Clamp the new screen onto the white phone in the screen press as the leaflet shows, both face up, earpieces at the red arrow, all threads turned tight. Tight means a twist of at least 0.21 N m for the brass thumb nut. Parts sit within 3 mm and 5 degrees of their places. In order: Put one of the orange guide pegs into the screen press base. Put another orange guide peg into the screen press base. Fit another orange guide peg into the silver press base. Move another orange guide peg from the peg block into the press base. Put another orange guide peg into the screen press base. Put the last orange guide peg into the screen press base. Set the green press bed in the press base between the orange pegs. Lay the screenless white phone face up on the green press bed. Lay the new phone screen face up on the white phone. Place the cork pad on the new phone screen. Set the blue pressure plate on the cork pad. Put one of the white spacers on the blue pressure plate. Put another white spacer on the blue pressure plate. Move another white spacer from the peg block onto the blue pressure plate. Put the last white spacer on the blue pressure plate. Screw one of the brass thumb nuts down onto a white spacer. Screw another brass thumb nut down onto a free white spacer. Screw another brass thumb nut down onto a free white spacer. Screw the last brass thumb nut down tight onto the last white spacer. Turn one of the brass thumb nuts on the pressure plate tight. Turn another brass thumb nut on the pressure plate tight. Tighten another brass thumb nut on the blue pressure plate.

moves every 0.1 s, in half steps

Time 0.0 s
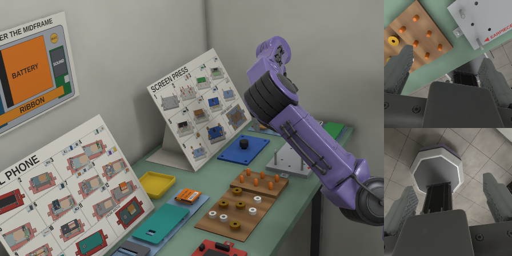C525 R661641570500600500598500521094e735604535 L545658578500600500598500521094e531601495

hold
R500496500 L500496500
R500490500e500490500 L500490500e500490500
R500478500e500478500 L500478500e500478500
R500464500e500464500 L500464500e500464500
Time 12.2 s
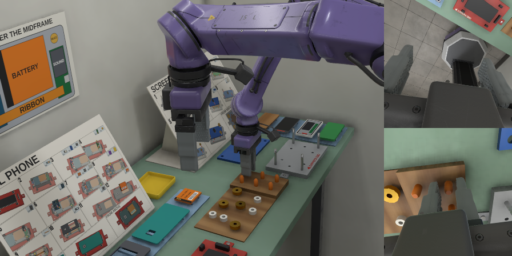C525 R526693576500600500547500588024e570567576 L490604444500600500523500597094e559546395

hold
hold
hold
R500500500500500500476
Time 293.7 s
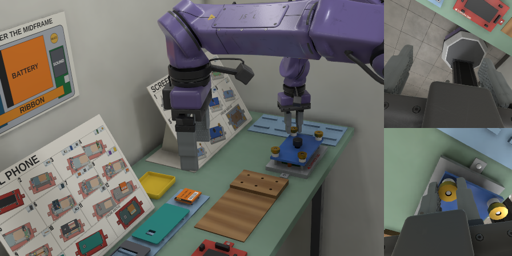C525 R568685621500600500600500500025e581556583 L490603444500600500523500597094e558545395

R498500499499632502500
R498500499499632502500
R498500499500630500500
R498500499500630500500
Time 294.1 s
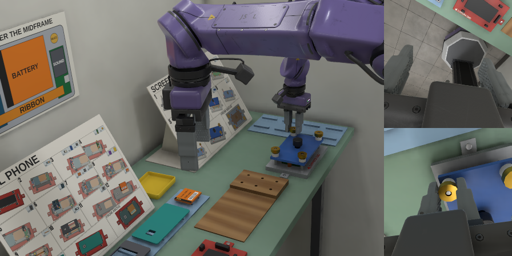C525 R568685621500600500576500435025e576558578 L490603444500600500523500597094e558545395

R498500499500630500500
R498500499500632500500
R498500499500620500500
R497500500500602500500
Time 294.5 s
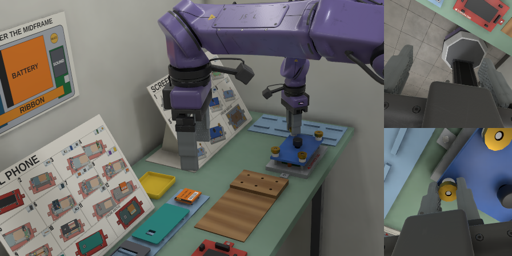C525 R569685621500600500517500401025e572561573 L490603444500600500523500597094e558545395

R497500500500576500500e485512483
R497500500500554500500
R497500500500534500500
hold
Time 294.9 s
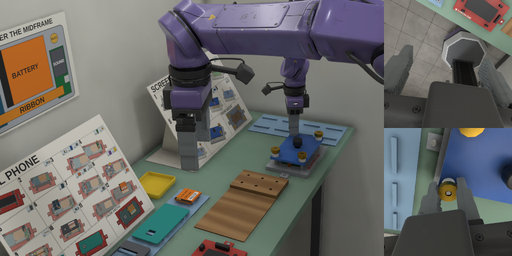C525 R569685621500600500487500401025e570562571 L490603444500600500523500597094e559545395

hold
hold
hold
R497500500500502500500
R497500500500518500500
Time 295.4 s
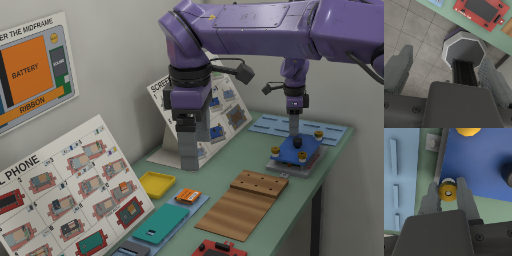C525 R569685621500600500485500401025e570562571 L490603444500600500523500597094e558545395

R497500500500536500500
R497500500500540500500
R497500500500534500500
R497500500502522501500
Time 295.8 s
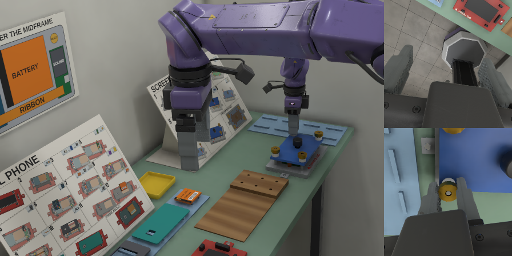C525 R569685621500600500467500406025e569563570 L490603444500600500523500597094e558545395

hold
hold
hold
hold
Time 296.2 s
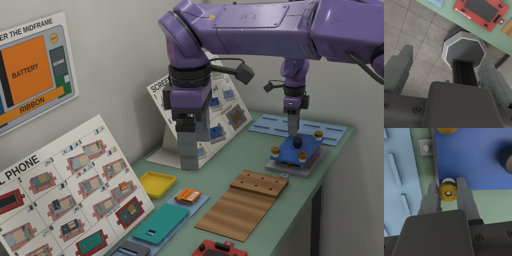C525 R569685621500600500462500408025e569563570 L490603444500600500523500597094e558545395

R497500500500512500500
R497500500500524500500
R497500500500530500500
R497500500500528500500
